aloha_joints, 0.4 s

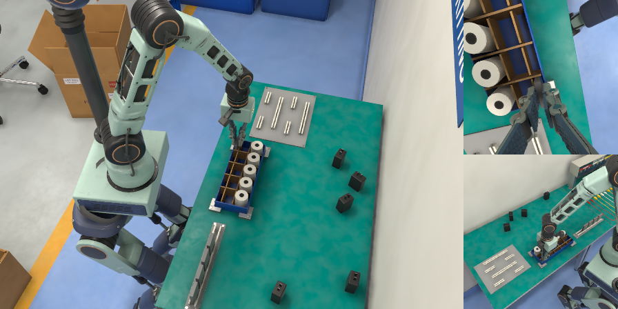R joints -24 18 14 130 -7 33 143, 319 217 871, 0 1 -100, -99 16 0, 9. Torso joints 317. Base. Camera 405 -733 2000, -7 61 -79, 99 11 0
[-0.427, 0.312, 0.236, 2.261, -0.125, 0.577, 2.488, 0.06, 0.317, 0.000, 0.000, 0.000]

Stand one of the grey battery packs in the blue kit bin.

[-0.429, 0.313, 0.235, 2.262, -0.127, 0.574, 2.489, 0.19, 0.317, 0.000, 0.000, 0.000]
